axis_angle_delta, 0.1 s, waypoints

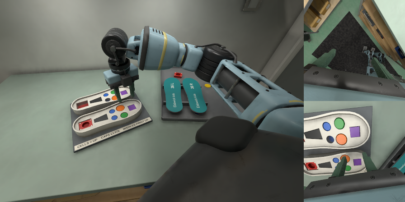R 553 -237 72, -1 0 -100, -12 -99 0, 48. L 359 480 320, 0 0 -100, 0 -100 0, 110. Base. Head -41 44. Camera 187 -54 422, 54 -48 -69, -66 -75 0

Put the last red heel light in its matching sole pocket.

right position: 0.6 -9.7 0.0; rotation: 0.01 0.00 1.00 10.8
left position: 0.0 0.0 0.0
base: 0.0 0.0 0.0
head: 0.7 -0.1
